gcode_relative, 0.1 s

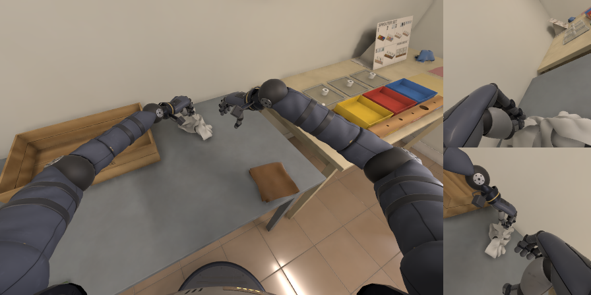R 620 -30 204, 16 13 -98, 76 61 21, 59, tips 15 10 124, 21 84 125, 4 84 125, -13 85 122, -28 87 109. L 779 143 104, 42 -24 -87, -76 44 -48, 0, tips 13 -40 124, 22 -49 125, 4 -50 125, -13 -51 122, -28 -53 109. Base. Head 0 50. Camera 127 0 625, 64 0 -77, 0 -100 0

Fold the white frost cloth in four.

T1 G91 G1 X0.6 Y-1.7 Z-0.3
T2 G91 G1 X0.2 Y-1.9 Z-0.3
